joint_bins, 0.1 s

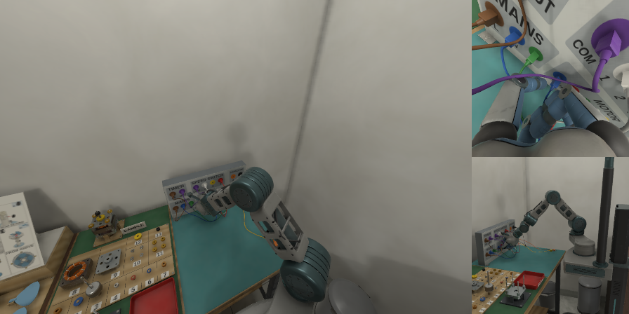R joints 59 -89 36 107 20 -5 113, 673 30 77, 71 2 -70, 2 -100 0, 22, tips 0 -22 157, -23 0 94, 0 18 157, 17 0 122. Torso joints 588. Base. Camera 22 126 762, 79 -35 -51, -41 -91 0

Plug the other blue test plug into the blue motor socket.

128 128 128 128 128 128 128 25 128 131 128 128 128 128 128 123 128 128 128 128 128 128 128 128
